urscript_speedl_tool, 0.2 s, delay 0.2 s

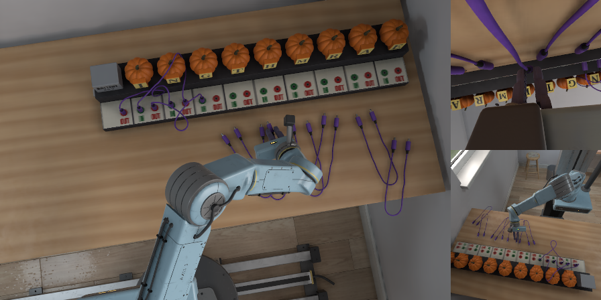R 140 1163 234, -24 67 70, -95 -2 -31, 11. Base. Camera 1200, 0 99 15, 100 0 0

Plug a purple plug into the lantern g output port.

speedl(in_tool([0.022, -0.018, 0.029, 0.14, 0.00, 0.10]), a=5)
rq_move(255)
set_base([0.000, 0.000, 0.00])
